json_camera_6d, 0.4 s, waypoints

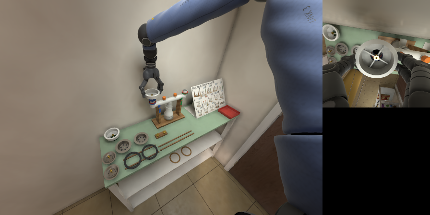R -65 -104 757, -2 79 61, 83 -33 45, 97, tips 0 -62 176, 15 57 178, -15 56 178. Base. Head -8 38. Camera 719, 0 -78 -62
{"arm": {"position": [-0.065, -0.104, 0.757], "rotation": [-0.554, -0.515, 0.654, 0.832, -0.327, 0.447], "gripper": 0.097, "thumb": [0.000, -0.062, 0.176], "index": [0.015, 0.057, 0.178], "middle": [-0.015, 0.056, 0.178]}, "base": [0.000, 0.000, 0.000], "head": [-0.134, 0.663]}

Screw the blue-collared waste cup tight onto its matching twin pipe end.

{"arm": {"position": [-0.065, -0.097, 0.763], "rotation": [-0.554, -0.518, 0.652, 0.832, -0.328, 0.447], "gripper": 0.081, "thumb": [0.000, -0.051, 0.176], "index": [0.015, 0.047, 0.178], "middle": [-0.015, 0.047, 0.178]}, "base": [0.000, 0.000, 0.000], "head": [-0.132, 0.663]}
